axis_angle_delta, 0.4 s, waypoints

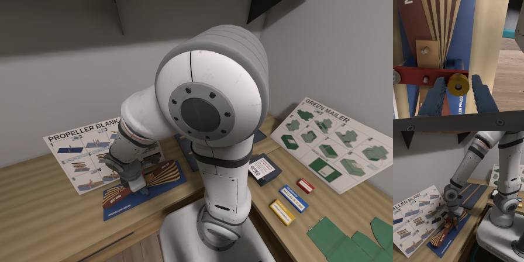R 291 237 104, 1 1 -100, -98 -20 -1, 36. Base. Camera -2 117 660, 64 -28 -71, -40 -92 0

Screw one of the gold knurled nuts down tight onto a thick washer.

position: 0.0 0.0 -0.1; rotation: -0.01 -0.02 1.00 50.6
base: 0.0 0.0 0.0
